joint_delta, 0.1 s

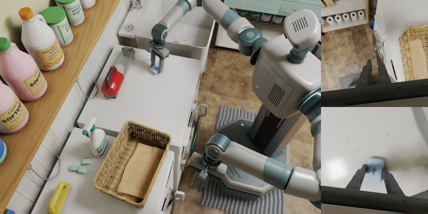R joints 76 93 -83 117 86 -76 10, 435 -554 870, 13 4 -99, 25 -97 0, 52. L joints 119 36 -110 102 -85 80 -77, 664 203 1059, 29 8 -95, 61 -78 12, 18. Torso joints 649. Camera 929 456 2183, -24 -48 -84, -87 49 -3

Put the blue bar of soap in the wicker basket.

R505501507501507489499490
